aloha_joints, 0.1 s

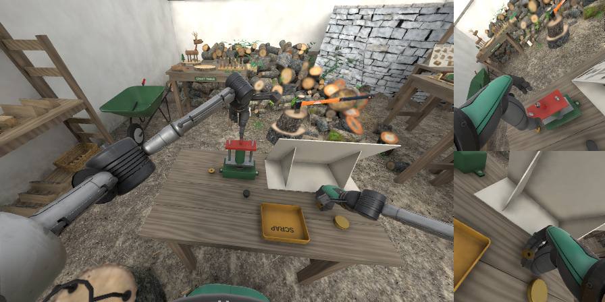R joints 47 75 -81 106 -150 36 -116, 446 -345 34, 0 0 -100, 100 -3 0, 20, tips 17 30 124, 22 64 125, 4 66 125, -12 60 122, -27 62 109. L joints 70 9 -57 73 31 -85 47, 614 -6 270, -1 0 -100, -100 2 1, 66, tips 15 -6 124, 24 -87 126, 7 -87 125, -10 -40 66, -21 -39 60. Torso joints 346. Base. Head 5 40. Camera 101 7 610, 74 7 -67, 9 -100 0
[1.221, 0.163, -0.995, 1.278, 0.547, -1.480, 0.826, 0.68, 0.015, -0.006, 0.124, 0.024, -0.087, 0.126, 0.007, -0.087, 0.125, -0.010, -0.040, 0.066, -0.021, -0.039, 0.060, 0.825, 1.315, -1.413, 1.848, -2.624, 0.625, -2.032, 0.21, 0.017, 0.030, 0.124, 0.022, 0.064, 0.125, 0.004, 0.066, 0.125, -0.012, 0.060, 0.122, -0.027, 0.062, 0.109, 0.346, 0.000, 0.000, 0.000, 0.090, 0.696]

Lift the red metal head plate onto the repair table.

[1.209, 0.164, -1.000, 1.277, 0.540, -1.467, 0.830, 0.69, 0.015, -0.006, 0.124, 0.024, -0.087, 0.126, 0.007, -0.087, 0.125, -0.010, -0.040, 0.066, -0.021, -0.039, 0.059, 0.823, 1.311, -1.414, 1.844, -2.629, 0.624, -2.028, 0.06, 0.017, 0.042, 0.121, 0.021, 0.058, 0.124, 0.004, 0.061, 0.123, -0.012, 0.060, 0.122, -0.027, 0.062, 0.109, 0.346, 0.000, 0.000, 0.000, 0.091, 0.696]
